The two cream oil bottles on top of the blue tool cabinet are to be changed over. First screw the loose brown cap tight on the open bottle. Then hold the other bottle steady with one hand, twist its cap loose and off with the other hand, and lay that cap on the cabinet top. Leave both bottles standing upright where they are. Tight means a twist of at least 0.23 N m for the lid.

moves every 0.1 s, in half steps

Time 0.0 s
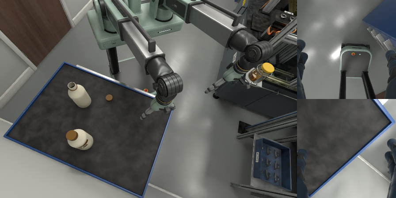C565 R525655307500600500592500540126t500425646i512574647m488574647e516600329 L603650341500600500408500460126t500575645i512426647m488426647e594596363

R500498500 L500498500
R500492500 L500492500
R500478500e501480499 L500478500e500480500
R499460501e500462500 L499460501e500462500
R500446503e500448500 L499446501e500448500
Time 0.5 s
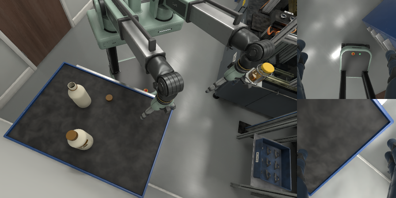C565 R525652307500600500592500540126t500425646i512574647m488574647e516597329 L603647341500600500408500460126t500575645i512426647m488426647e594593363

R500444503e500446500 L499444501e500446500
R501452501e500454500 L500454500e500454500
R500470500 L500470500
hold
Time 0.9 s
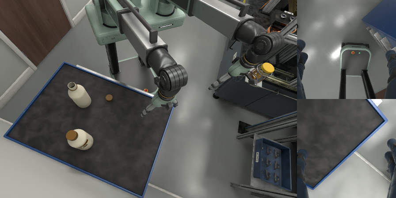C565 R525645307500600500592500540126t500425646i512574647m488574647e516590330 L603640341500600500408500460126t500575645i512426647m488426647e594586363

hold
hold
hold
hold
R480506510500494500500t500511500i500488500m500488500
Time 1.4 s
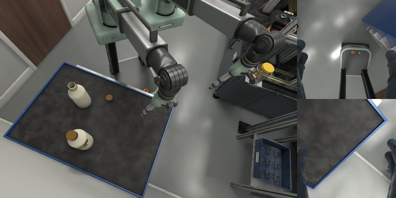C565 R525644307500600500592500540126t500425646i512574647m488574647e516589329 L603639341500600500408500460126t500575645i512426647m488426647e594585363

R456516520500486500500t500512500
R426528534500476500500t500511499i500489499m500489499
R405536544500470500500t500508499i500490499m500490499
R394542549500466500500t500506500i500489500m500489500
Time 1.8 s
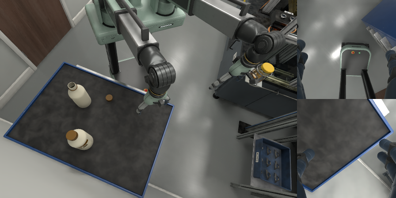C565 R516648311500600500587500549104t500438645i512559647m488559647e507593334 L603639341500600500408500460126t500575645i512426647m488426647e594585363

R388544551500466500500t500506500i500488500m500488500
R388544551500464500500t500506500i500488500m500488500
R386544552500466500500t500507500i500488500m500488500
R388544551500464500500t500508500i500488500m500488500
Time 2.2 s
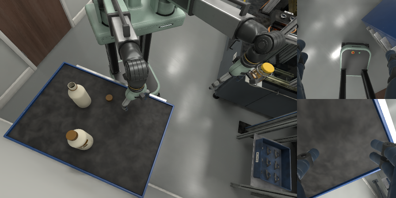C565 R498655319501600500576500565082t500446646i512545647m488545647e491599343 L603639341500600500408500460126t500575645i512426647m488426647e594585363

R386544552501466501500t500509500i500488500m500488500
R388544551500464503500t500509500i500495500m500495500
R389544550500466503500t500509500i500495500m500495500
R398540547500468500500t500509500
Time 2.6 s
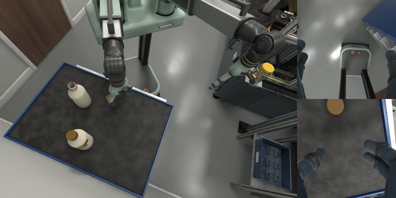C565 R480663328500600500562500579062t500456646i512536647m488536647e477606352 L603639341500600500408500460126t500575645i512426647m488426647e594585363

R411534541500472500500t500502500i500499500m500499500
R430526532500478500500t500507499i500493499m500493499
R449518524501484501500t500505500i500499500m500499500
R471510515
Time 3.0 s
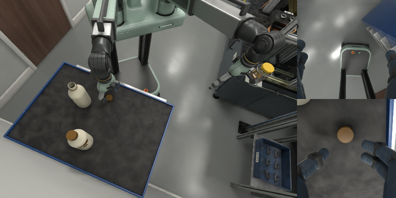C565 R468668333501600500551500586051t500463645i512531646m488531646e466610358 L603639341500600500408500460126t500575645i512426647m488426647e594585363

R485504508t500507499i500496499m500496499
Rt500501500i500501500m500501500
hold
hold
hold
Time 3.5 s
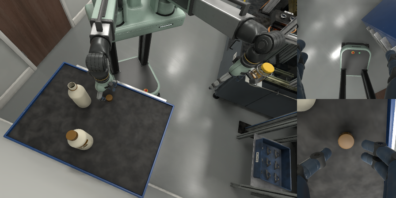C565 R466669334500600501549499587049t500466645i512533646m488533646e465611359 L603639341500600500408500460126t500575645i512426647m488426647e594585363

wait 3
R501496501
hold
hold
R500498500
hold
hold
R499510499
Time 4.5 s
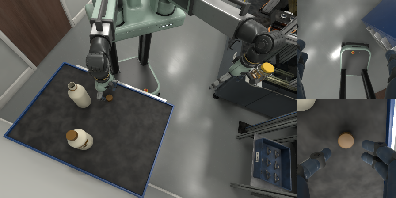C565 R466668334500600501549499587049t500466645i512533646m488533646e465611359 L603639341500600500408500460126t500575645i512426647m488426647e594585363

R499520499
R497530497
R497534497
R499536499499500501500
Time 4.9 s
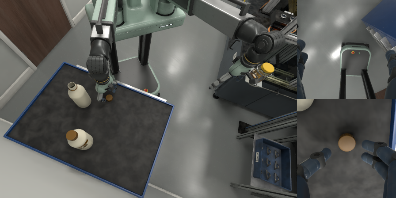C565 R465673334500600501549499587049t500466645i512533646m488533646e465615358 L603639341500600500408500460126t500575645i512426647m488426647e594585363

R499534501
R499532501
R500528500
R500522500
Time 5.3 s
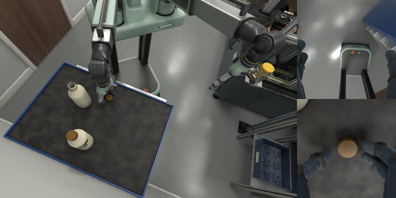C565 R465678334500600500549500587049t500466645i512533646m488533646e465618359 L603639341500600500408500460126t500575645i512426647m488426647e594585363

R500516500
hold
hold
hold
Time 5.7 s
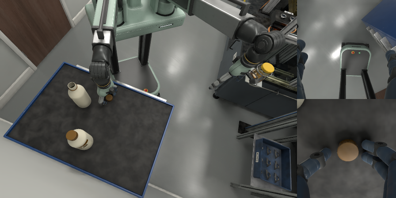C565 R465680334500600500549500587049t500466645i512533646m488533646e465620359 L603639341500600500408500460126t500575645i512426647m488426647e594585363

hold
Rt500505500i500495500m500495500 Lt500488500i500512500m500512500
hold
Rt500505500 Lt500489500i500511500m500511500
Rt500505500i500495500m500495500 Lt500499500i500500501m500500501
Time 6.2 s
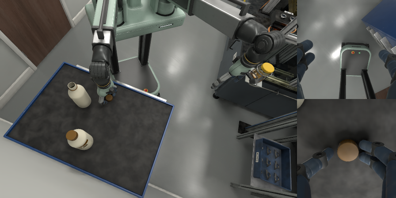C565 R465680334500600500549500587040t500471645i512528646m488528646e465620359 L603639341500600500408500460107t500563646i512438647m488438647e594585363

Rt500505500i500495500m500495500 Lt500489502i500508502m500508502
Rt500505500 Lt500500499i500502499m500502499
Rt500505500i500495500m500495500 Lt500499499i500501499m500501499
Rt500505500i500495500m500495500 Lt500500499i500499499m500499499
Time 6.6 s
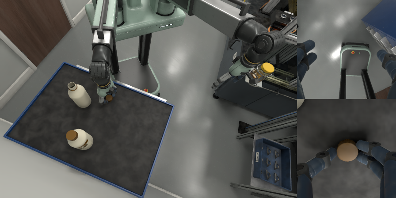C565 R465680334500600500549500587030t500476646i512523647m488523647e465620359 L603639341500600500408500460103t500561646i512440647m488440647e594585363

Rt500499500i500499500m500499500 Lt500485501i500510501m500510501
Rt500510497i500493498m500493498 Lt500497500i500503500m500503500
Rt500521491i500485495m500485495 Lt500504499i500498499m500498499
Rt500530486i500479492m500479492
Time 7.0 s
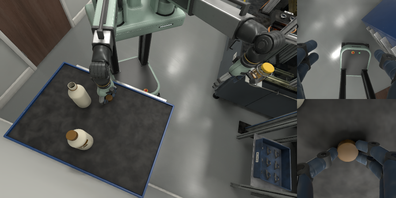C565 R465680334500600500549500587027t500478645i512522646m488522646e465620359 L603639341500600500408500460097t500558646i512443647m488443647e594585363

Rt500527487m500479492
Rt500527488i500477492m500478492
R500490500t500526488i500477491 L496498501499504499500
R501472501499502499500 L487500501496512498500
R501456501499504499500 L470500500492530497500
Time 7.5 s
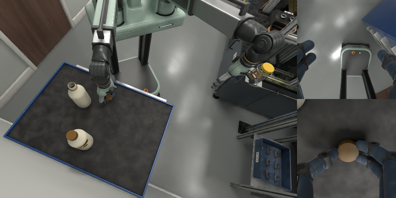C565 R465679334500600500549500587026t500479644i512522646m488522646e465619359 L603639341500600499407500462103t500561645i512440646m488440646e593585363

R500448503497506500500 L449500497485550495500
R499444501497508500500 L427500495479568492500
R497442500497508500500 L410502494474584488500
R493442495497508500500 L398502494471592485500
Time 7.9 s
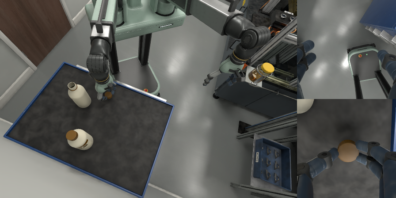C565 R465671334500600498553502585026t500479644i512522646m488522646e465613360 L593640340502599489400502494104t500561645i512440646m488440646e583586369

R489442494496508498500 L393502493470596484500
R485444489497510497500 L390502493470598481500
R484446488497510497500 L388502494470598481500
R482446486497510497500 L388502494469598480500
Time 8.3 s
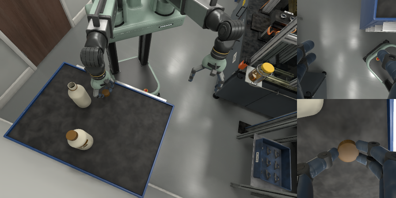C565 R463662332501600497557502582026t500479644i512522646m488522646e462606359 L575640338501596472412514544104t500561645i512440646m488440646e568589379

R481446485497508497500 L388504494467596478500
R481446485497508497500 L387504496466594477500
R480446483497508497500 L385506497466594477500
R480446483497510497500 L384506496463592474500
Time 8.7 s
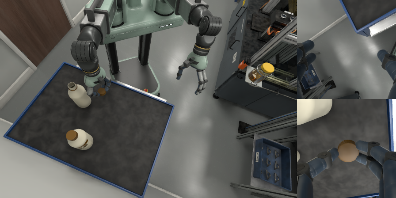C565 R460653330503600495561503580026t500479644i512522646m488522646e459599357 L557641337494590456448535578104t500561645i512440646m488440646e557594388

R481446485497510497500 L384506496462592472500
R481446485497510497500 L383506497459590472500
R478444487500510497500 L381508498458590470500
R477442489500510497500 L380508500457588469500
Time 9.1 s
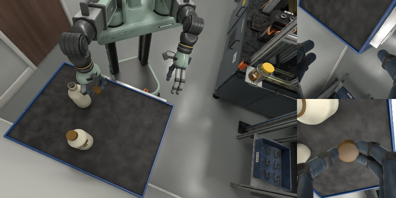C565 R457645327504600494565502576026t500479644i512522646m488522646e456592355 L538642336482581444497557582104t500561645i512440646m488440646e547600395

R477442489499512499500 L378508498455586467500
R475442490499512499500 L375510501453584464500
R474442491500512500500 L372510501450584464500
R473442494500512500500 L368512502448582463500
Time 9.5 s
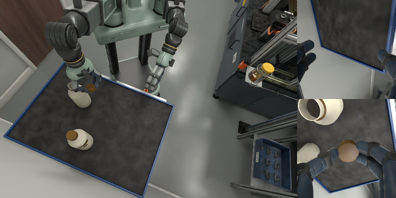C565 R453636326505600493570502572026t500479644i512522646m488522646e452584353 L517644336467570436543571556104t500561645i512440646m488440646e538606399

R470444497501514501500 L365512502447580461500
R467448499503514500500 L362514504443578460500
R465454499504514502500 L361514506442578458500
R463462501504514502500 L358516505440576459500
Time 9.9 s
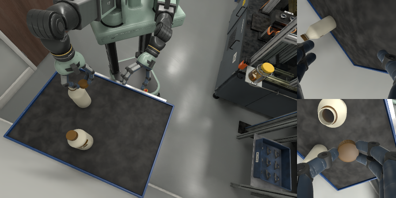C565 R447628325504600494575501566026t500479644i512522646m488522646e448577352 L495646336453559435573567508104t500561645i512440646m488440646e528613401

R463472503503514503500 L356516507439572458500
R460486506503516503500 L356516507439570458500
R458500510505516503500t500525489m500477491 L356518509438568456500
R458514510505514503500 L361516508439564458500
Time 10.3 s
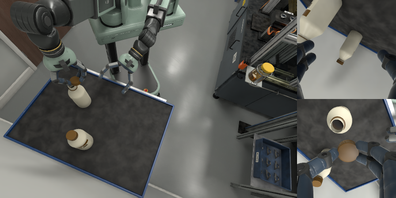C565 R441625326502600495580501560026t500479644i512522646m488522646e444574351 L471648337440550438580543458104t500561645i512440646m488440646e515619399

R460526512505514503500 L369518509441558461500
R467530511505512503500 L386514507448550466500
R474532513505510503500 L406512508456542472500
R482530510504508502500 L433508506469530480500
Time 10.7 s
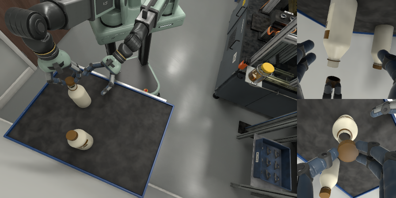C565 R435629328500600499584500554026t500479644i512522646m488522646e440578351 L452651339432545442568510428104t500561645i512440646m488440646e503624397

R490526506 L461504505481518487500
R496520504 L481502503
L494500502496504498500
hold
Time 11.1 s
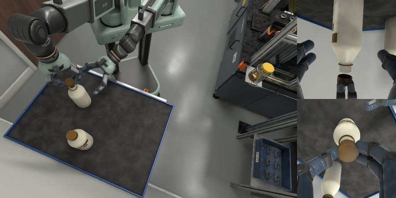C565 R433633329500600500585500552026t500479644i512522646m488522646e439581351 L446652339430544444562500422104t500561645i512440646m488440646e500625396

hold
R503498500
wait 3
R503498500 L503496500
hold
hold
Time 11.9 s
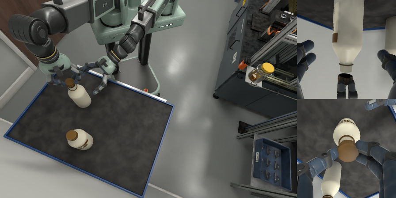C565 R433633329500600500585500552026t500479644i512522646m488522646e439582352 L446652339430544444562500422104t500561645i512440646m488440646e500625396

R503498500 L503496500
hold
L503498500
hold
L501500499t500493500i500507500m500507500
L492506491i500511500m500511500
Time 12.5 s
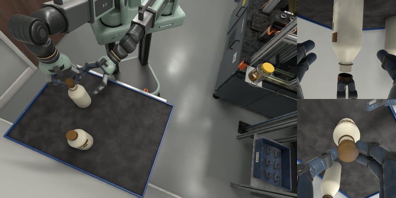C565 R434633329500600500585500552026t500479644i512522646m488522646e439582351 L446652339430544444562500422094t500556645i512445646m488445646e500625396

L481514482i500506500m500506500
L472520474t500498500i500506500m500506500
L466522471
L465522469t500499500
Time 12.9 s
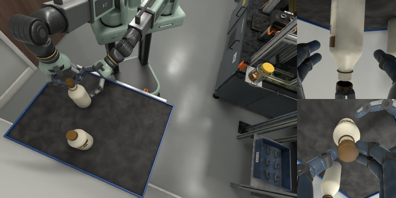C565 R434633329500600500585500552026t500479644i512522646m488522646e439582351 L442655335430544444562500422087t500554645i512450646m488450646e497627393

L466522471t500497500
L468520472t500496500
L472518477t500498500i500502500m500502500
L478512482t500494500i500506500m500506500
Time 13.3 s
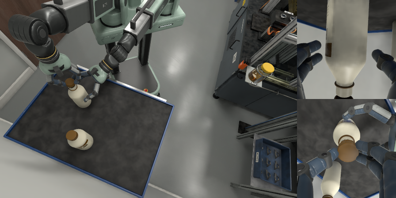C565 R434633329500600500585500552026t500479644i512522646m488522646e439582351 L437658331430544444562500422082t500551645i512452646m488452646e491630388

L484510488t500498500i500502500m500502500
Li500499500m500499500
hold
hold
hold
